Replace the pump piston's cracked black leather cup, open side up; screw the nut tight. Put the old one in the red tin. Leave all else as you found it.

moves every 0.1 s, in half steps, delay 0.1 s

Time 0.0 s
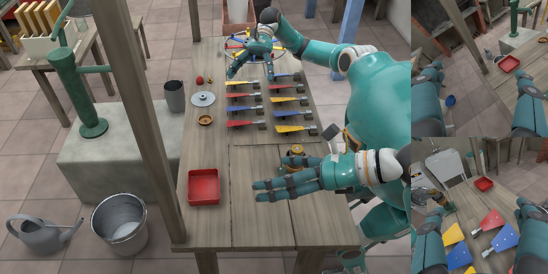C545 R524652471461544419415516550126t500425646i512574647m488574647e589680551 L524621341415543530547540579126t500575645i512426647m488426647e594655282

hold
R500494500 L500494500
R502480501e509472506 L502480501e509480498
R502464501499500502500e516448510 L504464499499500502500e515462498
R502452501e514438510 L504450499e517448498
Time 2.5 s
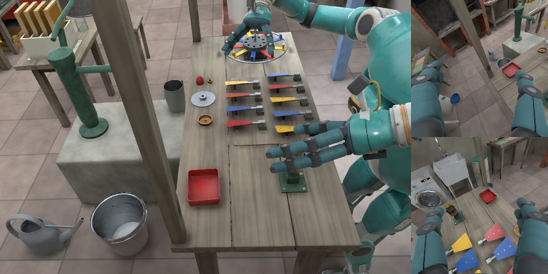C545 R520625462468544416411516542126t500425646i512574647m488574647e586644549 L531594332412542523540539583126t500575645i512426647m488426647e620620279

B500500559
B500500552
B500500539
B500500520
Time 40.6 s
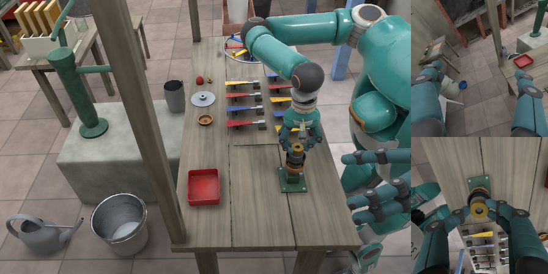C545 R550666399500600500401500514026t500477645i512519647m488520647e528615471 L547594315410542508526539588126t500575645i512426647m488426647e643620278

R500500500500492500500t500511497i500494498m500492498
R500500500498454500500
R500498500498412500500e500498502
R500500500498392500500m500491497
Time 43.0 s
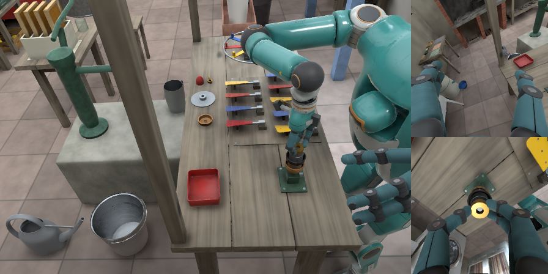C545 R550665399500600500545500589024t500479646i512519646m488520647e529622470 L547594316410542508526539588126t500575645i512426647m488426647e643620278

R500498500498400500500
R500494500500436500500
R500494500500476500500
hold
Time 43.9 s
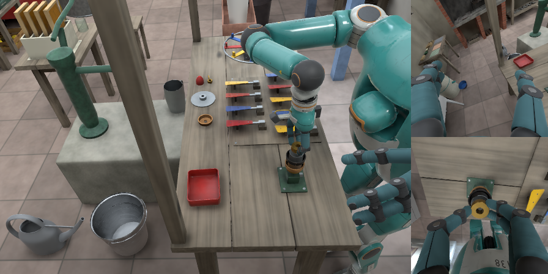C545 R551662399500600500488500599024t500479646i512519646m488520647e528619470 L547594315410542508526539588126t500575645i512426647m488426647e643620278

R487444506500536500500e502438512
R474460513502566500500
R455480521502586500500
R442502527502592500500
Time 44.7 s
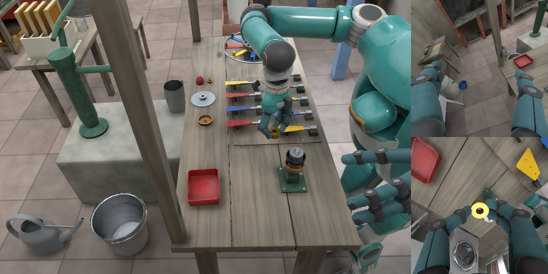C545 R531656408500600500586500551024t500479646i512519646m488520647e529610483 L547594315410542508526539588126t500575645i512426647m488426647e643620278

R446532526502596500500
R453542520502596500500
R464556518502596500500
R476564511502596500500
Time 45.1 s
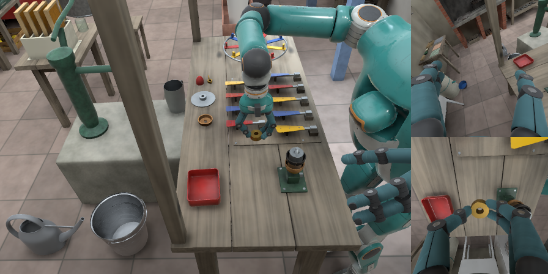C545 R521665413500600500598500482024t500479646i512519646m488520647e530613488 L547594315410542508526539588126t500575645i512426647m488426647e643620278

R487568506502596500500
R492568503502596500500
R496570501502596500500
R496570503502596500500
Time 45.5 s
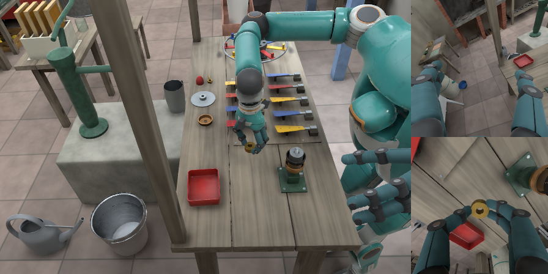C545 R518681414500600500562500421024t500479646i512519646m488520647e530621489 L547594315410542508526539588126t500575645i512426647m488426647e643620278

R496566503500594500500
R496562501500586500500
R498552502502562500500
R500542500500538500500
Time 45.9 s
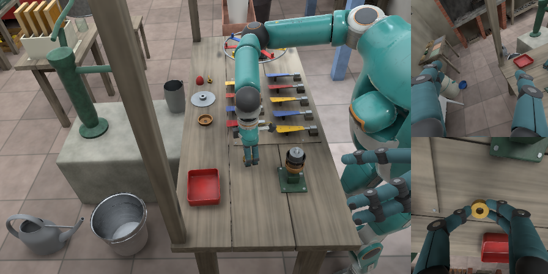C545 R517694415500600500506500400024t500479646i512519646m488520647e531630489 L547594316410542508526539588126t500575645i512426647m488426647e643620278

R500536500500518500500
R500530500
R500518500
hold
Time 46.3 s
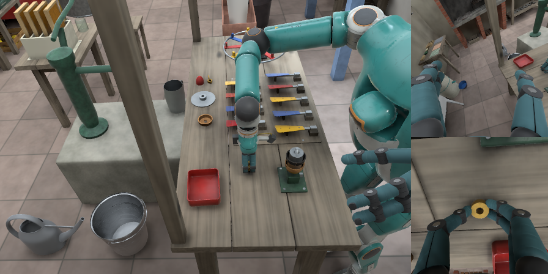C545 R517700415500600500498500400024t500479646i512519646m488520647e531633488 L547594315410542508526539588126t500575645i512426647m488426647e643620278

hold
R500500502500500500500t500510497i500493498m500492498
R500498502t500503499i500498499m500497499
Rt500499500i500501500m500501500
R500494500500504500500t500498500i500502500m500502500
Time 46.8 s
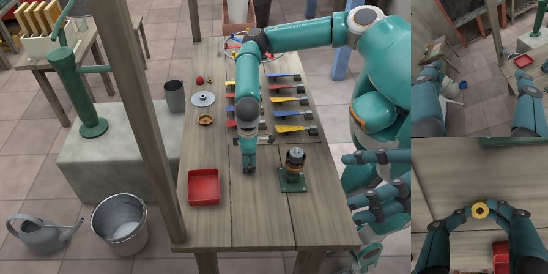C545 R517700415500600500498500400025t500478646i512519647m488521647e531633488 L547594315410542508526539588126t500575645i512426647m488426647e643620278

R500476498498516502500t500497500i500503500m500503500
R500454498498532502500t500496500i500504500m500504500
R502434498498550500500t500489500i500512500m500511500
R506422499496562500500i500512500
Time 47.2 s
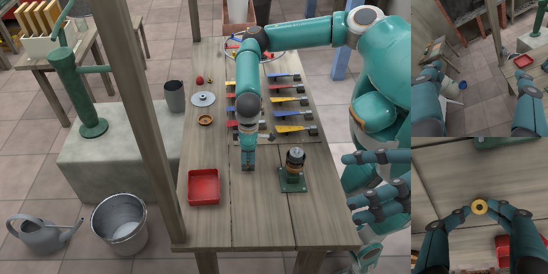C545 R518693415499600499481499402033t500474646i512523647m488525647e531629490 L547594316410542508526539588126t500575645i512426647m488426647e643620278

R508416497496566500500m500508499
R509416495496566500500
R511416495496566500500
R515418494494566497500e500456502
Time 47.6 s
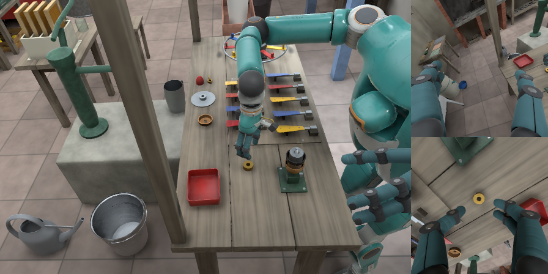C545 R519675414498600495436495423051t500465646i512534647m488534647e530622491 L547594315410542508526539588126t500575645i512426647m488426647e643620278

R526424489494566497500e498456498
R538432483494566497500e499462490
R555452477495566495500
R566466468495566495500
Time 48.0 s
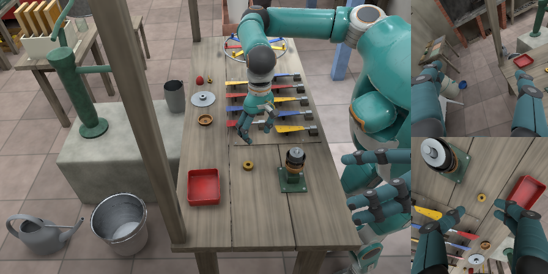C545 R526659411496600492407493463052t500465646i512534647m488534647e530613490 L547593316410542508526539588126t500575645i512426647m488426647e643620278

R575488467495566493500
R577494465495568495500
R575500467493566493500
R566504470493558493500
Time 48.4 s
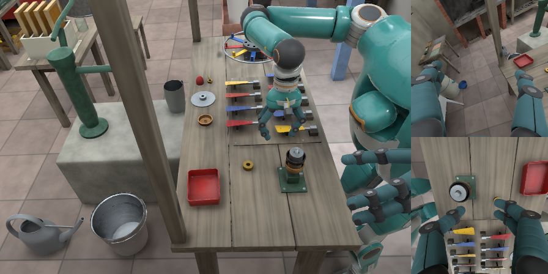C545 R542656404494599489401496511052t500465646i512534647m488534647e529611482 L547594315410542508526539588126t500575645i512426647m488426647e643620278

R547514480495546495500
R524522489496532498500
R508516497498516498500
hold
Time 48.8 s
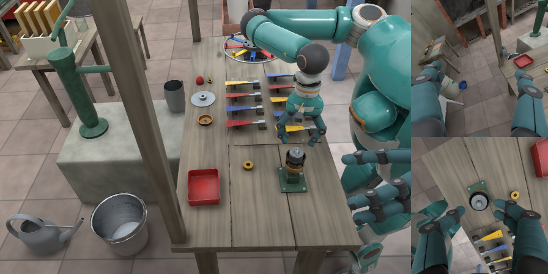C545 R551660400493599486409499541052t500465646i512534647m488534647e529613478 L547594315410542508526539588126t500575645i512426647m488426647e643620278

R500500500
hold
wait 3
R498518500t500502500i500499500m500499500
R498534500t500505499i500496500m500497500
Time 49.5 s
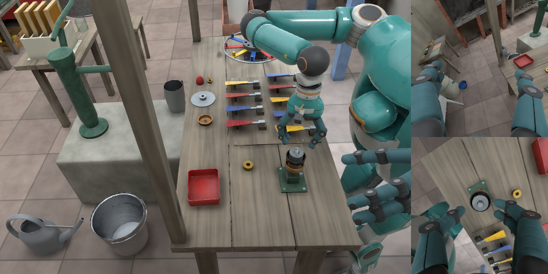C545 R551660400494599486409500541052t500465646i512534647m488534647e529614478 L547594315410542508526539588126t500575645i512426647m488426647e643620278

R500540500t500504500
R500538498t500503499
R500534498t500508499i500494499m500494499
R500526500t500499500i500499500m500498500
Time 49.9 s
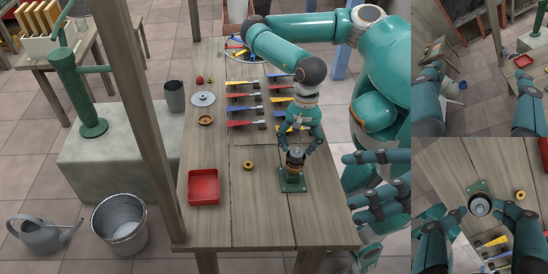C545 R551669399494599486409500541044t500470645i512530647m488532647e529619478 L547594315410542508526539588126t500575645i512426647m488426647e643620278

R500514502t500498500
hold
R500500500
hold
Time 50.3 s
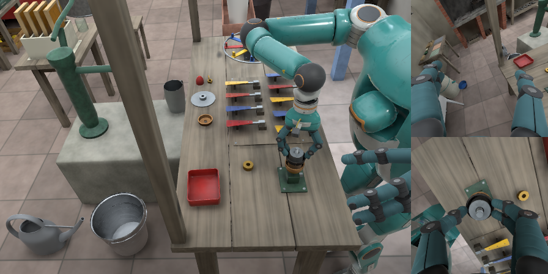C545 R551671400494599486409500541044t500469645i512529647m488530647e529620478 L547594315410542508526539588126t500575645i512426647m488426647e643620278

Rt500503500i500495500m500496500
Rt500504500m500495500
Ri500495500m500495500
Rt500504500i500495500m500495500
Rt500504501i500495500m500495500
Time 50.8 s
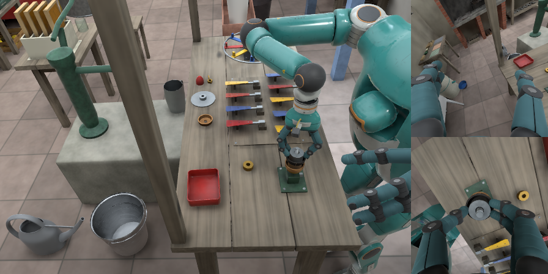C545 R551671400494599486409500541035t500473645i512524647m488526647e529620478 L547594316410542508526539588126t500575645i512426647m488426647e643620278

Rt500501501i500494500m500495500
Rt500499500i500500499m500494500
Rt500508497i500494498m500494498
Rt500517494i500488496m500488496
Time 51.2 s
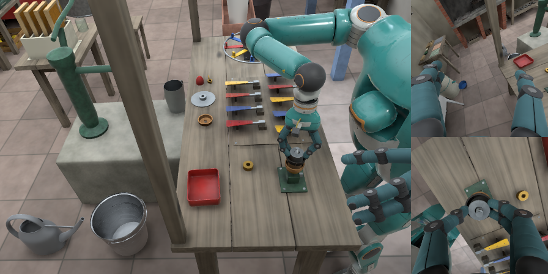C545 R551671400493599486409500541033t500473646i512522647m488524647e529620478 L547594316410542508526539588126t500575645i512426647m488426647e643620278

Rt500523491i500483494m500483494
R500500498
R500492498i500483494m500483494
R500482500
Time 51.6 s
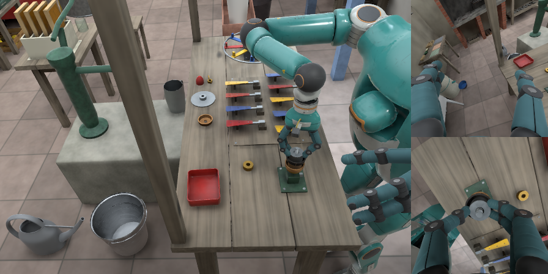C545 R551671399494599487409500541029t500476645i512521646m488524647e529620478 L547594316410542508526539588126t500575645i512426647m488426647e643620278

R498468500t500520493
R500458500
R500450500
R500448500
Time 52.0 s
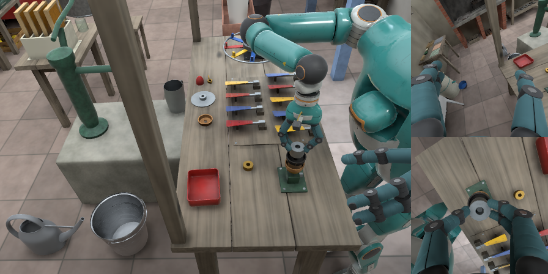C545 R551662399494599486409500541029t500476645i512521646m488523646e529615478 L547593315410542508526539588126t500575645i512426647m488426647e643620278

R500448500
R494450497500502498500
R473460489500504498500
R450474478500506500500e501480490
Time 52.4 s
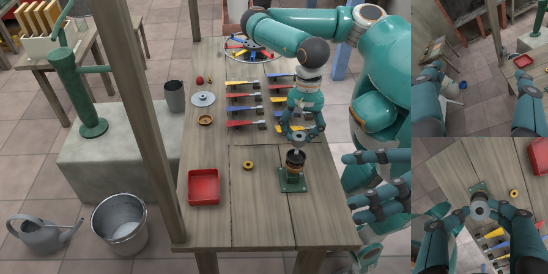C545 R548652399494599486409500542029t500476645i512521646m488523646e529609477 L547593316410542508526540588126t500575645i512426647m488426647e643620278

R428492465500506500500
R416508459500508500500
R416530459500508500500
R426550465500508502500
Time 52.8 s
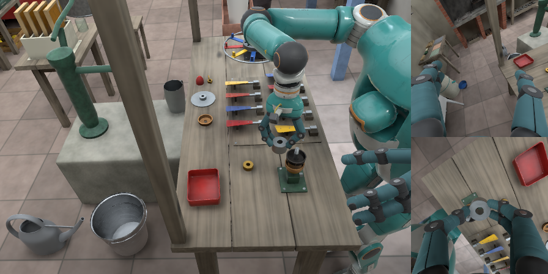C545 R532654390494599487412501547029t500476645i512521646m488523646e529610472 L547594315410542508526539588126t500575645i512426647m488426647e643620278

R445572475500508502500
R466588484498508502500
R483598492498508502500
R492600497500510500500e502548498
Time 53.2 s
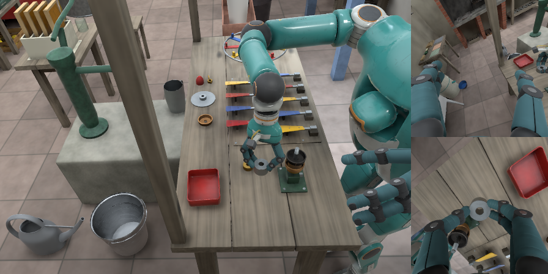C545 R523672386492599487415500552029t500476645i512521646m488523646e528620469 L547594315410542508526539588126t500575645i512426647m488426647e643620278

R496596498500508500500e502544498
R496586498500508502500
R498570500
R498548498500502500500
